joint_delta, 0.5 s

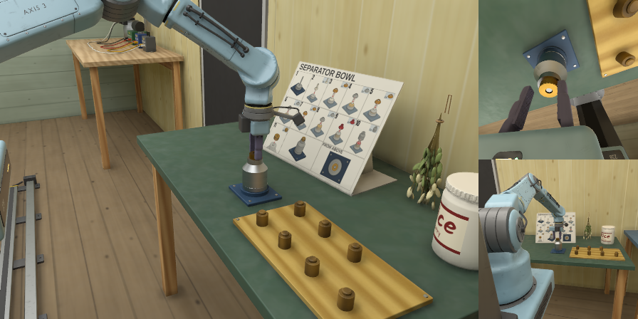R joints -14 66 -31 68 17 64 155, 708 -11 102, 0 0 -100, -24 -97 0, 41. Torso joints 483. Base. Camera 287 -787 449, 40 83 -38, 90 -43 0

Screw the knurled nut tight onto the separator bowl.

R493430502556466510495531 T498 B500500500
